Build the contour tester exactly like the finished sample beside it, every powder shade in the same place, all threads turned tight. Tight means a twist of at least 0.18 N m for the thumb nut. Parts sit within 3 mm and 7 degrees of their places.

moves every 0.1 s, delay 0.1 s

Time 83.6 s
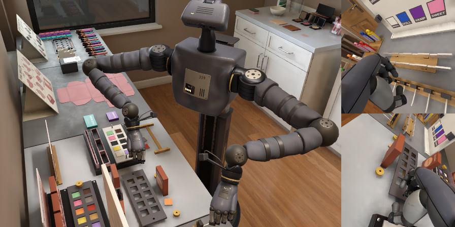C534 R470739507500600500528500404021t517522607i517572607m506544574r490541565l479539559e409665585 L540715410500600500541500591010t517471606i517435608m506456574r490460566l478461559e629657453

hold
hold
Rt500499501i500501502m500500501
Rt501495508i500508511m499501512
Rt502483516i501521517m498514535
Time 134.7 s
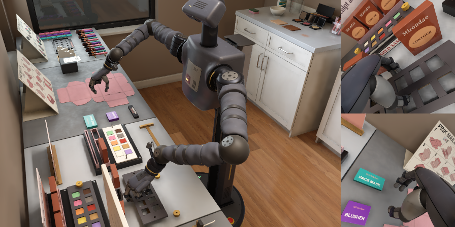C534 R407715619500600500403500477042t515518624i523575626m506575626r490541566l479539559e475650691 L471747465500600500592500540053t515488624i524420625m506420625r490459558l479459552e553662435

L518472528r499499499l500499499
L513473539
L502476545e476500502
L491481547r500499499e458501506
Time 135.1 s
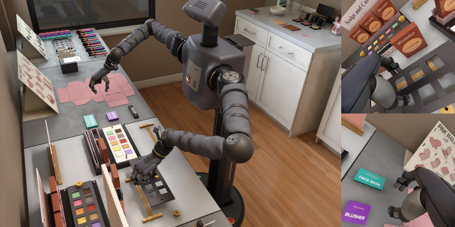C534 R407715619500600500403500477043t515518624i523575626m506575626r490541566l479539559e475650691 L477736478500600500591500540053t515488624i524420625m506420625r490458557l478458551e555660434

L483485547e448501510
L478488547e443503516
L475490546e443506522
L473493545e445505526
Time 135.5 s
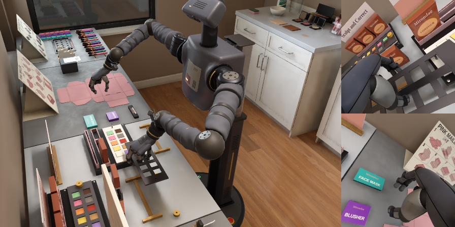C534 R407715619500600500403500477042t515518624i523575626m506575626r490541566l479539559e475650691 L470730496500600500592500540053t515488624i524420625m506420625r490458556l478458551e534661439

L472495544e449506530
L470496543e454506532
L469498542e458506535
L468500541e462506537
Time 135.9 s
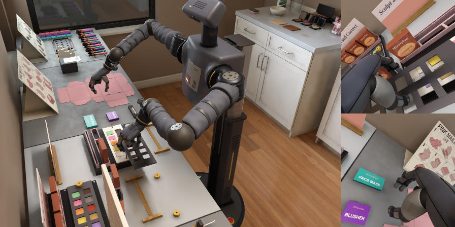C534 R407715619500600500403500477043t515518624i523575626m506575626r490541566l479539559e475651691 L456728518501600500592499540053t515488624i524420625m506420625r490458556l478458551e511663453

L467501541e465504539
L466505540e470507539
L466509538e474509541
L473514530e482511534
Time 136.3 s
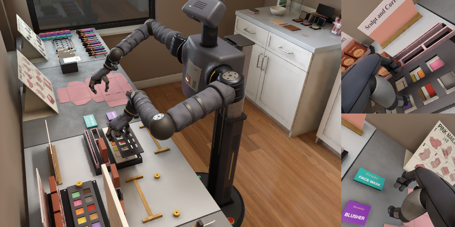C534 R407715619500600500403500477042t515518624i523575626m506575626r490541566l479539559e475651691 L441729537501600499592499540053t515488624i524420625m506420625r490458556l478458551e495666470

L483518519e491512522
L492516508e497510511
L498508501e500504502
Le500500500
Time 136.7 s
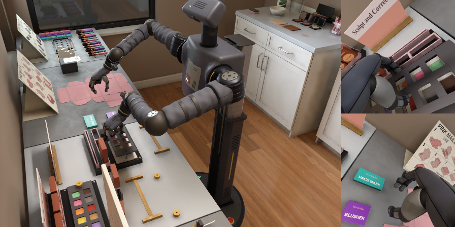C534 R407715619500600500403500476042t515518624i523575626m506575626r490541566l479539559e475650691 L434736544501600499592499540053t515488624i524420625m506420625r490458556l478458551e490671481

hold
hold
L500501500501500500500
L500503500501500501500
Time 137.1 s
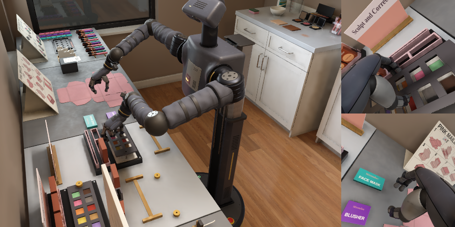C534 R407715619500600500403500476042t515518624i523575626m506575626r490541566l479539559e475650691 L434736544501600500592500540053t515488624i524420625m506420625r490458556l478458551e490671481

L500504499501500501500
L500505499
L500506500501500500500
L500506500
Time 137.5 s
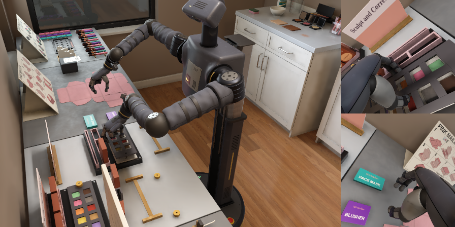C534 R407715619500600500403500477042t515518624i523575626m506575626r490541566l479539559e475650691 L434738544500600501592500540053t515488624i524420625m506420625r490458556l478458551e490672481

L500505500
L501505500
L501505500
L500505500
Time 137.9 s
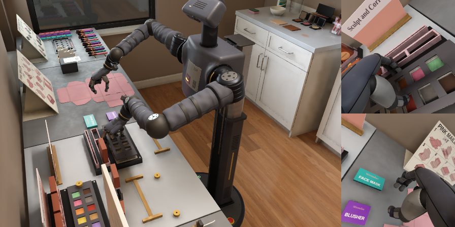C534 R407715619500600500403500477042t515518624i523575626m506575626r490541566l479539559e475650691 L434741544500600502592500540053t515488624i524420625m506420625r490458556l478458551e491674481

L500504500
hold
hold
hold
Lt500492500i500504500m500504500
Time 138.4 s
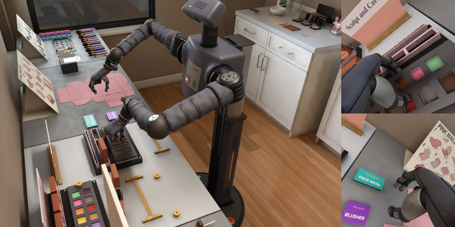C534 R407715619500600500403500477042t515518624i523575626m506575626r490541566l479539559e475650691 L434742544500600502592500540053t515488624i524420625m506420625r490458556l478458551e491675481

Lt501500500i500501500m500501500
Lt500501500i500499500m500499500
Lt500502500i500497500m500497500
Lt500503500i500496500m500496500
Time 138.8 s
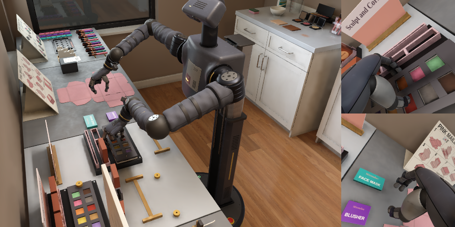C534 R407715619500600500403500476042t515518624i523575626m506575626r490541566l479539559e475650691 L434742544500600502592500540056t516490624i524419625m506419626r490458556l478458551e491675481

Lt500505500i500493500m500493500r500501502l500501501
Lr500503503l500500503
Lr500501506l500501504
Lr500500504
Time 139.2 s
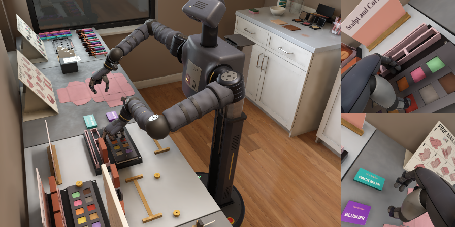C534 R407715619500600500403500476042t515518624i523575626m506575626r490541566l479539559e475650691 L434742544500600502592500540067t515494624i524413626m506412626r490459558l478459553e491674481

Lr500500503l501503504
L505496502r500500502l501502503
L513490505r500500502l501501503
L525486505r500500502e501494494
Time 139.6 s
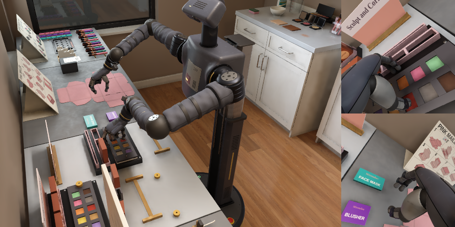C534 R407715619500600500403500476042t515518624i523575626m506575626r490541566l479539559e475651691 L436741545500600502592500540069t515495624i524412625m506411626r490460563l479461558e491674481

L538488503r500500502e503495491
L539489492r500500502e508496483
L530488475l500500501e515492471
L516489461e521488464
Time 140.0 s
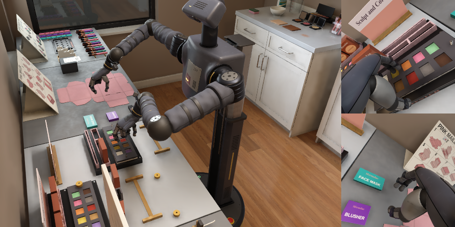C534 R407715619500600500403500476042t515518624i523575626m506575626r490541566l479539559e475651691 L451735543499600502592500540069t515495624i524412625m506411626r490460566l479461559e493672476

L503493455e524486463
L496497459
L494501470
L495502482
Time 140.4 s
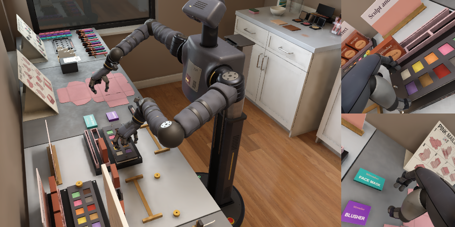C534 R407715619500600500403500476042t515518624i523575626m506575626r490541566l479539559e475651691 L452733525500600502592500540069t515495624i524412625m506411626r490460566l479461560e502667461

L497502492
hold
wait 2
Li500499500m500501500
Lt500504500i498495500m499513496
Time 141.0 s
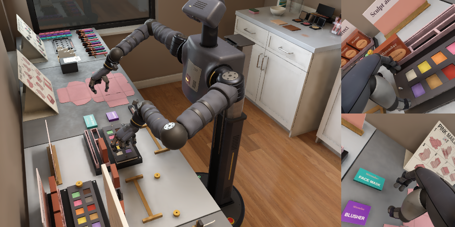C534 R407715619500600500403500477042t515518624i523575626m506575626r490541566l479539559e475651691 L451733522500600502592500540069t515495624i524412625m506411626r490460566l479461560e505667458

Lt500510500i495489500m499535480
Lt500514499i494487499m500539462
Lt500513498i494489498m500527460
Lm501510475
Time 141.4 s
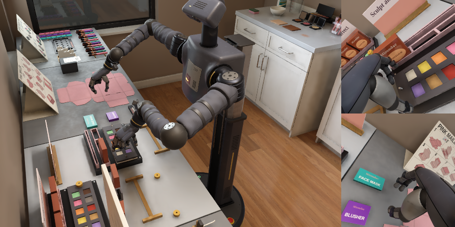C534 R407715619500600500403500476042t515518624i523575626m506575626r490541566l479539559e475651691 L451733522500600502592500540068t515507624i518398625m505452595r490460566l479461560e505667458

hold
Lm500501494
Lm500500495
hold
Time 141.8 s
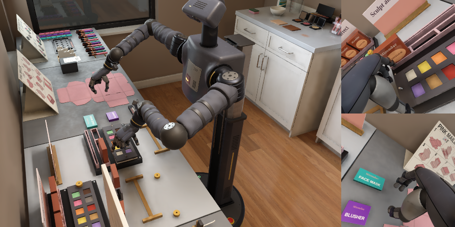C534 R407715619500600500403500476042t515518624i523575626m506575626r490541566l479539559e475651691 L451733522500600502592500540072t515512623i516394624m506457576r490460566l479461560e505667458

hold
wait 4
L507493492500497500500t500485502i500513502
L514488482500495500500t500483500i500517500
L522492471500492500500t500484496i500514496e522494480
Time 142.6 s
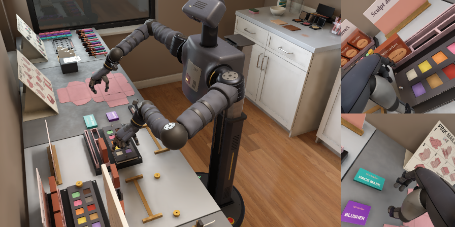C534 R407715619500600500403500477042t515518624i523575626m506575626r490541566l479539559e475651691 L452732521500600501591500542067t515509623i516398625m506457574r490460566l479461560e506666457

L529500463500489500500t500489489i500512486e529496477
L531505460500489500500t500489484i500511484e535499476
L531507460500489499500t501490488i501510489e537500478
L530507461499488499500t500496497i500500499e537500480
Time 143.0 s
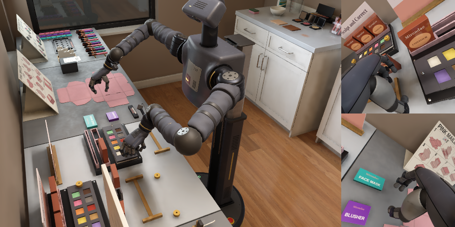C534 R407715619500600500403500476042t515518624i523575626m506575626r490541566l479539559e475650691 L463731506499600502584500555035t516488613i516420612m506457574r490460566l479461560e519665447

L531507461499488500500t499497500i500501500m500500499r500500499l500499499e540498481
L531508461500489500500t500498498i500502498m501500500r499500500e544498483
L530509461500489499500t500499497m500500501r499500500e544498486
L530509460499489499500t501499498i501503499m500500501r500500501l500500501e543496489
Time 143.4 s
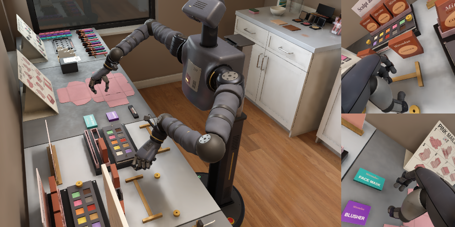C534 R407715619500600500403500476042t515518624i523575626m506575626r490541566l479539559e475651691 L477734488499600501573500569027t516482608i516424608m506457574r490460566l478461559e537664439

L530509460499489500500t500499499i500501500r501500500e545494491
L530509461500488500500t500496499i500504499m500500498r501500499l501500499e545494494
L530509462500488500500t499500500i500501500m500500499r500500499l501500500e544494497
L530510461499489500500t500497500i500503500m500500499l500500499e541493500
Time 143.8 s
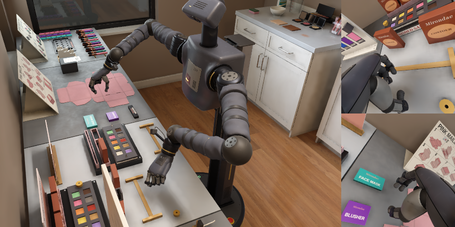C534 R407715619500600500403500476042t515518624i523575626m506575626r490541566l479539559e475651691 L490739470500600501560500580024t516480606i517427607m506457574r490460566l478461560e557662435

L530511461499489499500t501499501i500500501m500500501r500500501l500500501
L529513462500489499500t501499500i500502500r500499500l500501500
L527514464500489500500i500499500r500500501
L521514473499491500500
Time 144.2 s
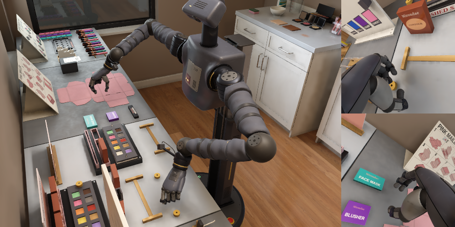C534 R407715619500600500403500476042t515518624i523575626m506575626r490541566l479539559e475650691 L504744453500600500545500589021t517478607i517429608m506457574r490460566l479461560e575659435

L513514483499495500500
L505509492500498500500
hold
hold
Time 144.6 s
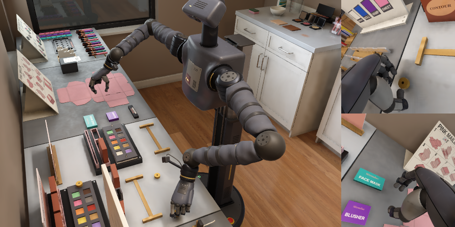C534 R407715619500600500403500476042t515518624i523575626m506575626r490541566l479539559e475650691 L510749445500600500537500593021t517478606i517428607m506457574r490460566l479461559e580658436

hold
hold
L500507501
L499515501
L500517500500499500500
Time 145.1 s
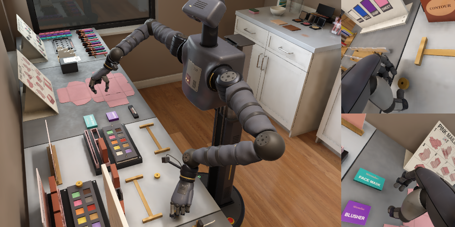C534 R407715619500600500403500476043t515518624i523575626m506575626r490541566l479539559e475650691 L510750445500600500537500593021t517478606i517428607m506457574r490460566l479462559e579659436

L500514499
L500508500
hold
hold
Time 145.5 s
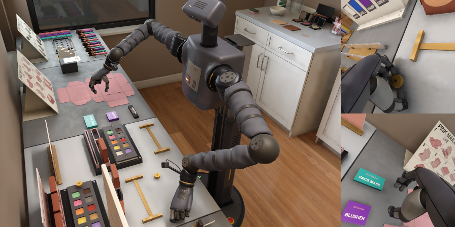C534 R407715619500600500403500476042t515518624i523575626m506575626r490541566l479539559e475650691 L510756445500600500536500593021t517478606i517428607m506457574r490460566l479462559e576661436

Lt500496500i500504500
Lt501488500i501511500
Lt500498500i500502500r500500499l500499500
Lt500501500i500502500
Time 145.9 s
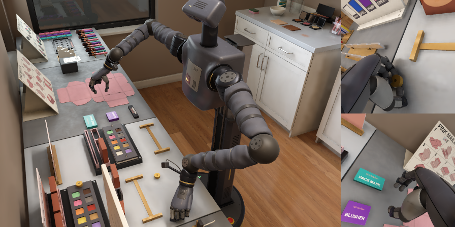C534 R407715619500600500403500476042t515518624i523575626m506575626r490541566l479539559e475650691 L510756445500600500536500593012t517472607i517434608m506457574r490460566l479461559e576661436

Lt500503499i501502499
Lt500499499i501505498m500500497r500499498l501500498
Lt500496499i501506498r500500497
Lm500500497r500500497l501500497
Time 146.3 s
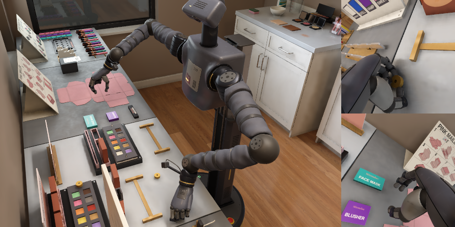C534 R407715619500600500403500476042t515518624i523575626m506575626r490541566l479539559e475650691 L510756445500600500536500593013t517474606i518436607m506457572r490459564l479461558e576661436

L499498501t501495499i501505499m500500497r500500497
L495491507500502500500m500500497r500500497l501500498
L489483514500503500500i501506498m500500497r500500497l500500498
L480482526500505500500m500500497r500500497l500500498e480500497
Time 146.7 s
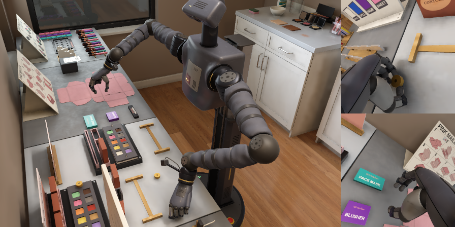C534 R407715619500600500403500476042t515518624i523575626m506575626r490541566l479539559e475650691 L508753447500600500538500593011t518472606i518436608m506456568r490460561l479461555e576661436

L471485537500507500500
L467487541500507500500m500500497r500499498l500499498
L467489541500507500500
L467490541500507500500e450510505
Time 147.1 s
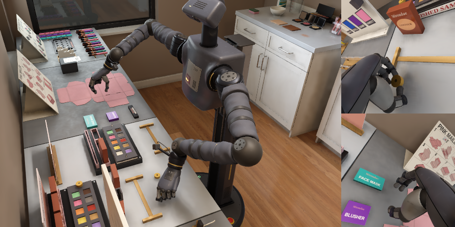C534 R407715619500600500403500477042t515518624i523575626m506575626r490541566l479539559e475651691 L495747463500600500547500588011t518472607i518436608m506456565r491459558l479460553e563663435

L467491542500507500500m500499498r499499499l500499499e448509508
L467491542500507500500e449509512
L467492542500508500500e451507515
L466492541500508500500t499496498m500499500r500499499l500499499
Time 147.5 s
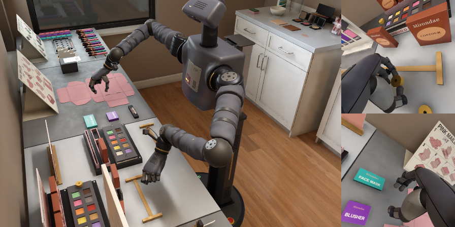C534 R407715619500600500403500477042t515518624i523575626m506575626r490541566l479539559e475651691 L481743481500600500556500583011t518472607i518436608m506455563r490458557l478459552e541668438

L467492541500507500500
L467493542501507500500e456505525
L467494542501507500500e458503527
L467495541500507500500e461504529
